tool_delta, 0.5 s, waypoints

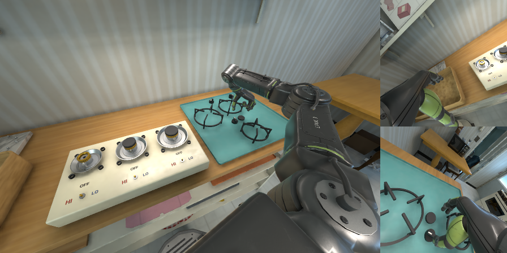R 284 407 586, 0 100 -1, 100 0 5, 64, tips 15 7 124, 24 87 125, 6 87 125, -10 40 66, -21 39 60. L -478 72 -45, 0 100 0, 52 0 -85, 96, tips 15 12 123, 21 -106 124, 4 -106 125, -13 -107 122, -28 -104 102. Base. Head -32 43. Camera 1361, 0 68 73, 100 0 0

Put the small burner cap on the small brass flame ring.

R513527530499501528501t500500500i500499500m500499500r500500500l500500500 L500499500500500500500 B500500500
